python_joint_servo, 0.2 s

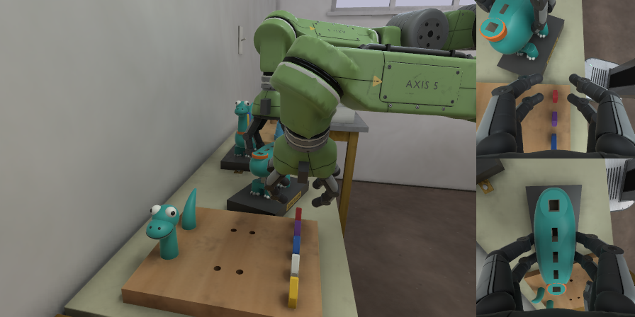R joints -37 30 42 24 141 118 4, 526 144 81, -1 0 -100, -99 11 1, 53, tips 18 -35 146, 18 34 146, -18 34 146, -18 -35 146. L joints 33 -32 83 43 82 -131 34, 431 261 68, 14 -56 -82, -97 -24 0, 40, tips 19 28 147, 18 -28 146, -18 -28 146, -18 29 146. Torso joints 767. Base. Camera 318 756 299, 41 -85 -33, -90 -44 1
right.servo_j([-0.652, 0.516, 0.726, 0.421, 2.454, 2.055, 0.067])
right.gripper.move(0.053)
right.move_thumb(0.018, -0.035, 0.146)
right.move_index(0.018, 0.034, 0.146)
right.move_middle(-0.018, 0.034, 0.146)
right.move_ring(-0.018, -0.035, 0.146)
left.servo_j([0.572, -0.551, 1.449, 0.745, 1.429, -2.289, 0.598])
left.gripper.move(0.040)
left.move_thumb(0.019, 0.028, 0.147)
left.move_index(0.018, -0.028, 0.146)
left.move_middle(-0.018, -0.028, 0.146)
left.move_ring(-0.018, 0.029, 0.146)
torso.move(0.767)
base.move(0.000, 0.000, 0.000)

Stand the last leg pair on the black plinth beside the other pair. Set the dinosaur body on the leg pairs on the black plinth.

right.servo_j([-0.652, 0.526, 0.707, 0.416, 2.459, 2.044, 0.073])
right.gripper.move(0.038)
right.move_thumb(0.018, -0.015, 0.142)
right.move_index(0.018, 0.005, 0.137)
right.move_middle(-0.018, 0.005, 0.137)
right.move_ring(-0.018, -0.004, 0.137)
left.servo_j([0.572, -0.552, 1.450, 0.746, 1.429, -2.289, 0.598])
left.gripper.move(0.041)
left.move_ring(-0.018, 0.028, 0.146)
